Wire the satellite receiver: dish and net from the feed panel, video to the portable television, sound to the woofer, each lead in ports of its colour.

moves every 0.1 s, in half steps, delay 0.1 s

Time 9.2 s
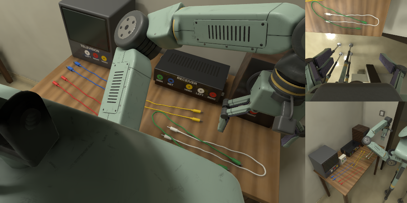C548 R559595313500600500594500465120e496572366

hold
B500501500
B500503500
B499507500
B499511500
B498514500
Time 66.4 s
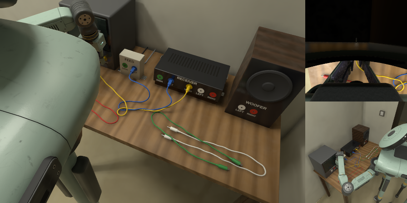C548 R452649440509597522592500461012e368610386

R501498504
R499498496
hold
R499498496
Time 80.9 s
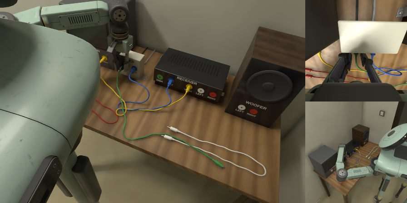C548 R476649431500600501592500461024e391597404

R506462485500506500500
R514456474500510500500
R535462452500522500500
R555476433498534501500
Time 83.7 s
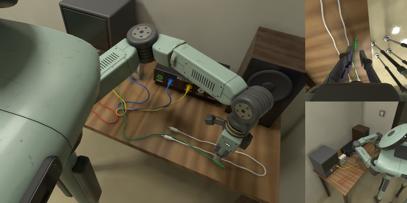C548 R562652330500600500441500419020e499596395

hold
R500500500
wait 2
R500508500500498500500
R500516500500496500500
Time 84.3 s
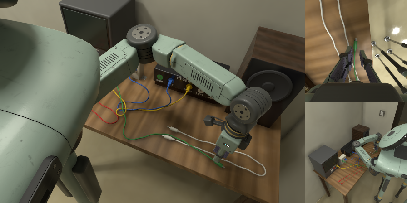C548 R562652331500600500441500419020e499596395

R499530498500494500500
R499538498500494500500
R499538498
R500532500
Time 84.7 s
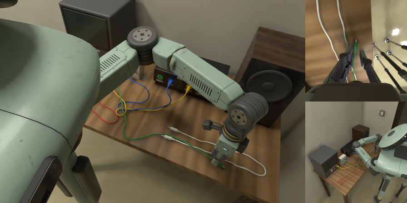C548 R562658330500600500444500417020e500599395

R500522500
R500514500
hold
R500504500500500500490
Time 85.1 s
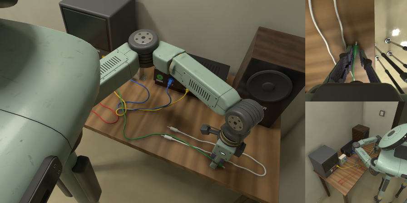C548 R562663330500600500445500417020e500601396

R500504500500500500480
hold
hold
hold
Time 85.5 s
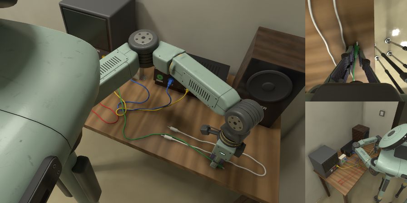C548 R562663330500600500445500417013e500601396

hold
hold
hold
R501494502
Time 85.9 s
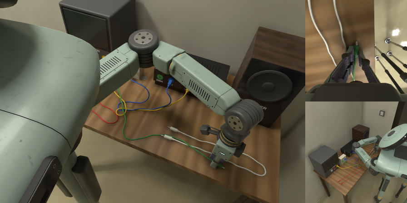C548 R562663330500600500445500417012e500601396

R501480502
R497460503500496500500
R491446510500492500500
R475442527500482500500
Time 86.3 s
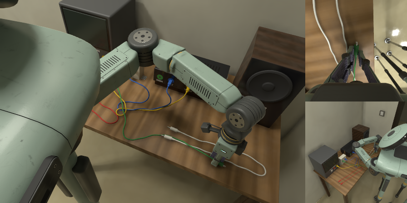C548 R562659331500600500446500416012e499599396

R461446547501470502500
R446454565501458502500
R435458575499452503500
R428458581498448501500
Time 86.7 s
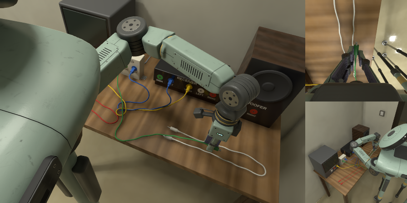C548 R555648339500600500463501407012e489593402

R430460581501448502500e400470540
R429462583501446502500e394466531
R428464581501446502500
R428470586501446502500
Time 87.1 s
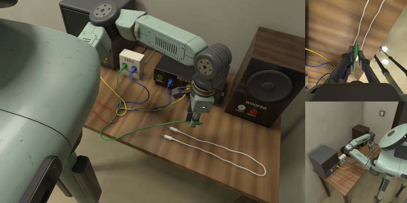C548 R540639356501600500501500400012e468587411

R429478585499448503500
R429484589499446503500
R428490588501446502500
R427494590501446502500
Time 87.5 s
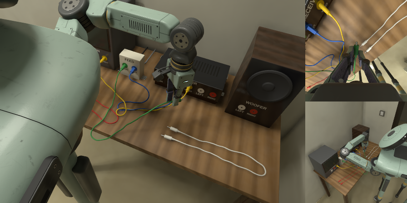C548 R525634374500600499539499408012e444584415

R433496588501448502500
R446506590501446502500
R467520585501448502500
R495542580500450500500
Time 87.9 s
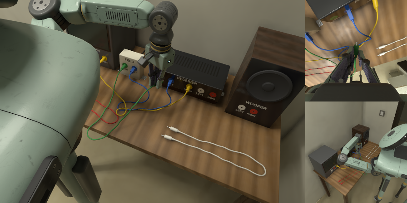C548 R511633393500600499571500430012e424585414

R517556568502456499500
R524560551502464499500e515508506
R519554532502476499500e515510506
R510536516
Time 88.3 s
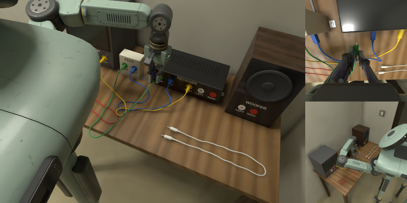C548 R512644408499600499590500456012e422587414

R504520505
R502510499500500500500
hold
hold
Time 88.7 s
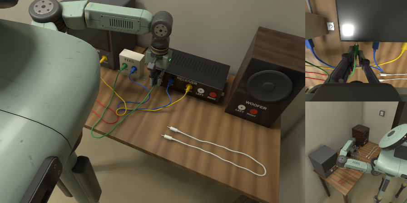C548 R513649410500600499592500461012e423589415

R500502500
hold
R500500500
hold
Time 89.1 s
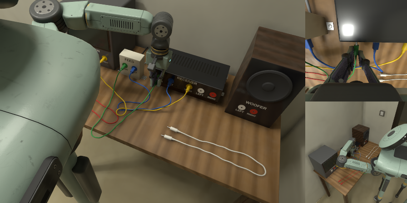C548 R513650410500600499592500461012e423589415

hold
R501500504
R503500508500498500500
R503500508
R503500508500498500500
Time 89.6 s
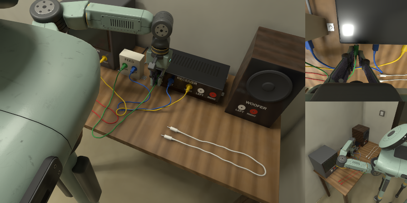C548 R514649411500600499592500462012e423589415

R504500511
R506500513
R505500509
R505500509
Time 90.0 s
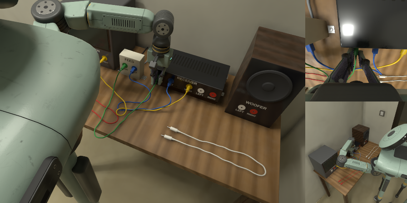C548 R514649412499600499593500462012e424590415

hold
hold
hold
R506500511
R507500515504500499500
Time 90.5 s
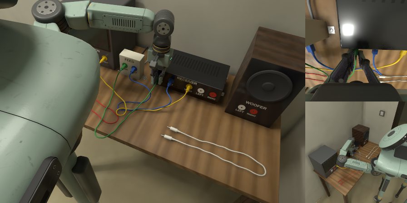C548 R514649413499600498593500462012e425590415

R508500518
R508500516505500496500
R508500516
hold
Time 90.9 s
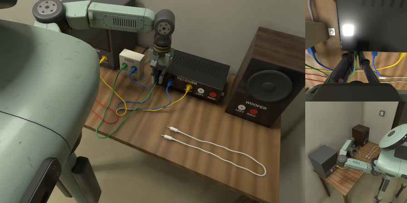C548 R515649414499600499592500462012e425590416

hold
R502500506
R499500498
R499500496
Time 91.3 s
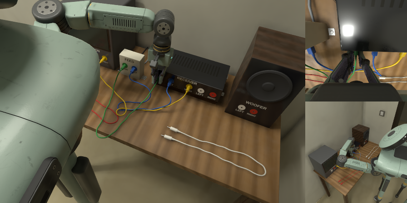C548 R515650414500600500593500462012e425590416

hold
hold
R500498500500500500513
hold
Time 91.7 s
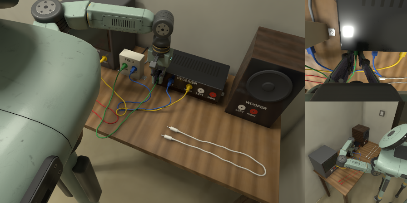C548 R515650414501600501593500462012e424590415

R501500502
hold
hold
hold
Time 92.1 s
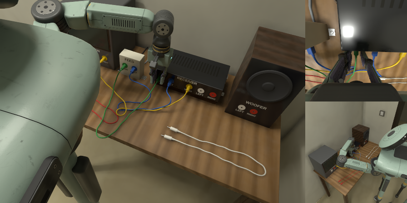C548 R515650414501600501593500462025e424590415

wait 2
R499490498
R500476494
R500462487500494500500
R504458475500484500500
R514466453500466500500
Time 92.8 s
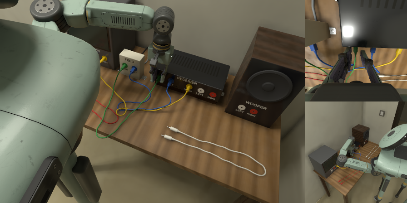C548 R515645413501600501593500464025e424587415

R524482433503448501500e534488501
R530494420504434501500e549502507
R535502410504426501500e562506509
R536506408504422501500e571498504
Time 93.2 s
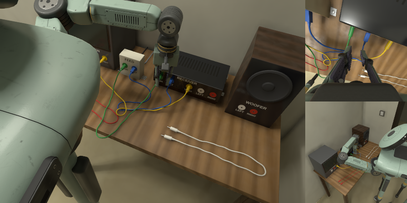C548 R519640400500600503600500497025e431584414

R536506406504420501500e578496499
R536508406504420501500e585496495
R536506406503420503500e590498491
R533510411503424503500e588496485
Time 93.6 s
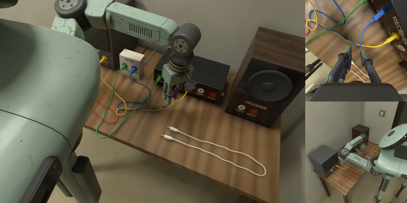C548 R527642380496600506586500552025e447583414

R533514417503428503500e586510486
R525528437501444502500e564518491
R517540456500462500500e544518494
R506540481500482500500
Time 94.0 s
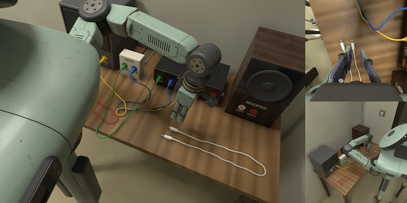C548 R533645363491599505551500586025e464584411

R503528495
R500516500
R500506500
hold
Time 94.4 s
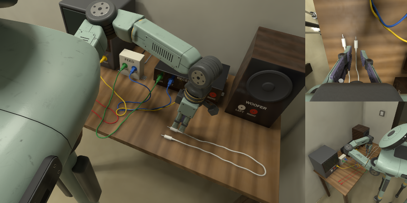C548 R534651360490599505544500590025e467587411

hold
R498508501
R498518501500498500500
R496530501
R496538501
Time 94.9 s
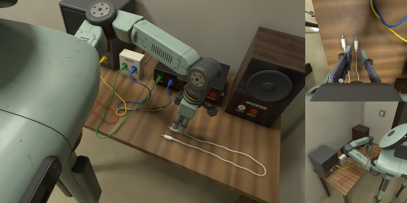C548 R534653361491599505544500590025e467588411

R498538501
R500534500
R500522500
R500512500
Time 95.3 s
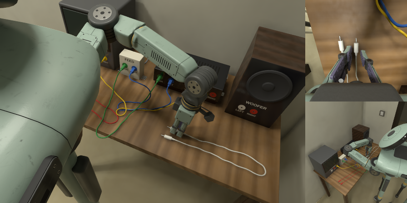C548 R533661361490599505543500590025e468591412

R500504500
hold
R500504500500500500476
hold
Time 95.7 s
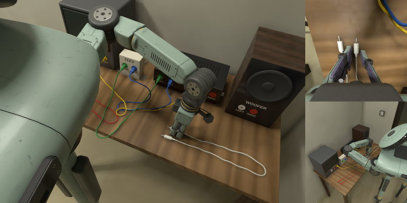C548 R533662361491599504543500590025e468592413

hold
hold
hold
hold
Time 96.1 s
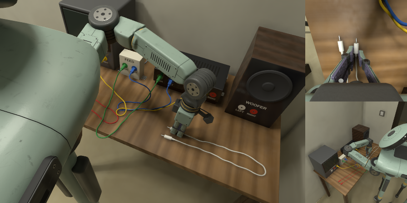C548 R533662360491599504543500590012e468592413

hold
hold
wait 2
R501492502
R501478504
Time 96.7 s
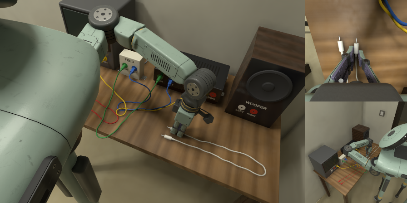C548 R533662360491599504543500590012e468592413

R506456504500506500500
R515442508501514502500
R539440514501532502500
R561446524503552501500
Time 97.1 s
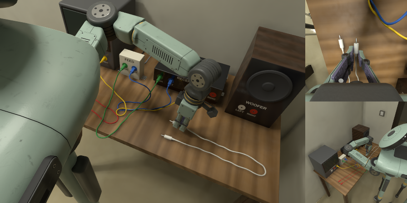C548 R536653362491599505550500587012e468588412

R578456531503568501500
R591464531503578501500
R596476521503582501500
R598488509504584499500
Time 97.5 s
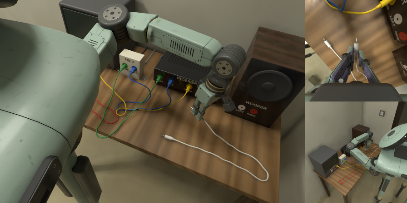C548 R553644368493599510585501552012e477588407

R601502493504584499500
R604512482504582499500
R602518478504580499500
R594520483503572497500
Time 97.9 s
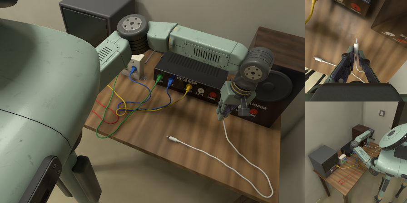C548 R574644366499599514600501495012e492591400

R575522496501556497500
R554522509501536497500
R530516515501518496500
R515512514
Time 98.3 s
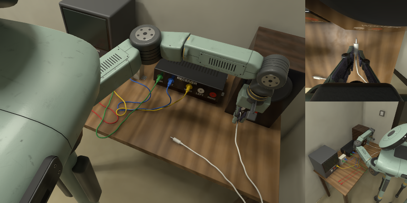C548 R588648366505599514592501461012e501595393

R505506509
R502504506
hold
hold
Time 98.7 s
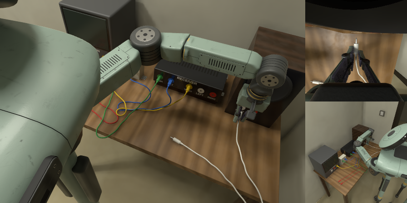C548 R589650368507599514591500460012e502596393

hold
R501500504
R503500509
R506500511
R506500511
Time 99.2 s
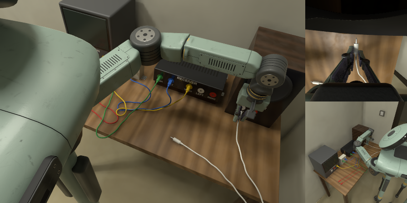C548 R589650369507599514592500460012e501597393

R506500511
R504500513
R504500511
R503500509
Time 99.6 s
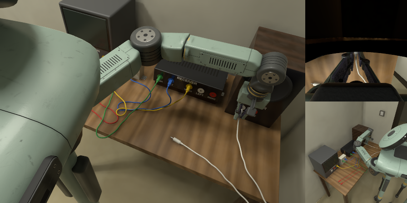C548 R590650371506599514592500460012e502597393

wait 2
R501500504
hold
R501500504502500499500
R503498508508500497500
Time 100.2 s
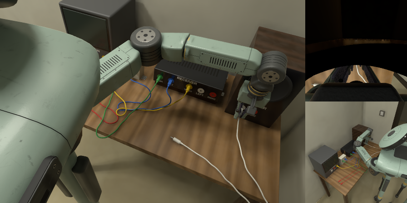C548 R591650372506599514591500460012e502597393

R505494509511500496500
R506494511513500494500
R506494513511500494500
R508496516509500495500
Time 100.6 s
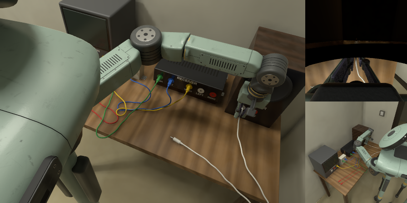C548 R591649372509598519591500459012e502596392

R508496518509500495500
hold
hold
hold
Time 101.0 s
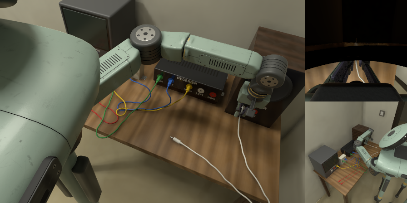C548 R592649374510597522591500459012e502595392

R506498513
R507498515
R508498516
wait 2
R502498506
R499500498
R499500496
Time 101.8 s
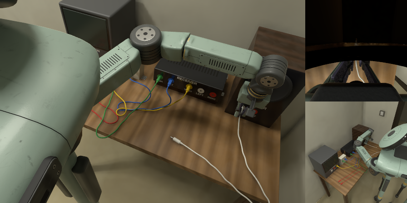C548 R592649374510597523591500459012e502595393

hold
hold
R500500500501500502512
hold
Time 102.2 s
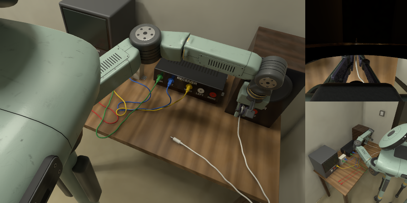C548 R592649374511597524591500459012e501595393

R501500502500500500500
hold
hold
hold
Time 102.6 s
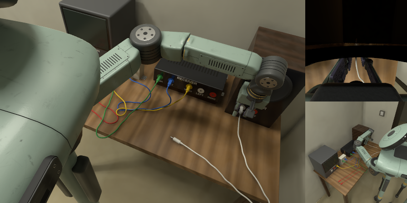C548 R592650374510597524591500459024e501595393

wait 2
R499490496
R496480493
R489466485500496500500
R476460479498488501500
R454466471494470502500
